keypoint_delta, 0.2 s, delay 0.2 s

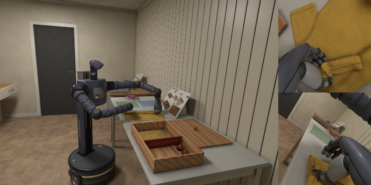R -126 569 1681, -10 85 52, -17 -53 83, 44, tips 15 15 125, 21 75 126, 4 74 125, -13 75 121, -28 77 109. L 197 567 1718, -10 85 52, -17 -53 83, 41, tips 15 -19 124, 22 -75 126, 4 -74 125, -13 -75 121, -28 -77 109. Base. Camera 605, 1 21 98, 100 -4 0

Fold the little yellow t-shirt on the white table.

R495470501503503486505515484t500503499i500501499m500501500r500500500l500500500 L493464520500519479502504481t500500500i499501499m500499500r500500500l499500500
